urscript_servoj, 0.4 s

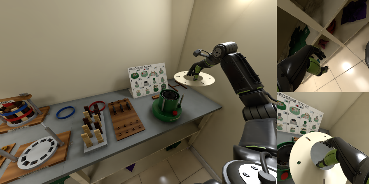R joints 62 74 -23 81 63 -89 23, 483 -574 1164, 8 8 -99, 89 -46 3, 85, tips 12 5 127, 21 104 125, 4 106 125, -13 104 122, -28 104 102. L joints -24 11 1 74 1 -21 -2, 220 323 512, -12 20 -97, -99 6 14, 30, tips 15 -24 124, 23 -69 125, 6 -69 125, -10 -40 66, -21 -39 59. Torso joints 452. Base. Head -22 35. Camera 102 -36 1439, 76 -31 -57, -38 -93 0
servoj([1.0791, 1.2895, -0.4025, 1.4177, 1.1001, -1.5584, 0.3997]) # right
rq_move(29) # right
set_thumb([0.012, 0.005, 0.127]) # right
set_index([0.021, 0.104, 0.125]) # right
set_middle([0.004, 0.106, 0.125]) # right
set_ring([-0.013, 0.104, 0.122]) # right
set_little([-0.028, 0.104, 0.102]) # right
servoj([-0.4271, 0.1983, 0.0199, 1.2979, 0.0239, -0.3584, -0.0399]) # left
rq_move(175) # left
set_thumb([0.015, -0.024, 0.124]) # left
set_index([0.023, -0.069, 0.125]) # left
set_middle([0.006, -0.069, 0.125]) # left
set_ring([-0.010, -0.040, 0.066]) # left
set_little([-0.021, -0.039, 0.059]) # left
set_torso([0.452])
set_base([0.000, 0.000, 0.0000])
set_head([-0.3849, 0.6095])

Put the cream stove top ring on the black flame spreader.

servoj([1.0977, 1.1814, -0.4025, 1.6094, 1.1027, -1.6172, 0.5639]) # right
rq_move(0) # right
set_thumb([0.023, -0.042, 0.106]) # right
set_index([0.021, 0.107, 0.123]) # right
set_middle([0.006, 0.123, 0.120]) # right
set_ring([-0.023, 0.136, 0.105]) # right
servoj([-0.4280, 0.1968, 0.0210, 1.2994, 0.0218, -0.3588, -0.0400]) # left
rq_move(174) # left
set_index([0.023, -0.070, 0.125]) # left
set_middle([0.006, -0.070, 0.125]) # left
